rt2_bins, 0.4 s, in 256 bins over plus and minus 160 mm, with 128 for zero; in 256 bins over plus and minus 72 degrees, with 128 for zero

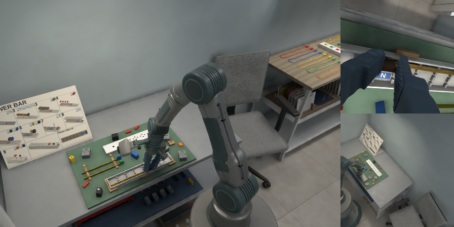R 427 131 849, 2 25 -97, 10 96 25, 19. Base. Camera -285 532 1862, 62 -46 -64, -59 -81 1

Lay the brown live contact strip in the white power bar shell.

0 128 129 127 126 128 128 228 128 128 128
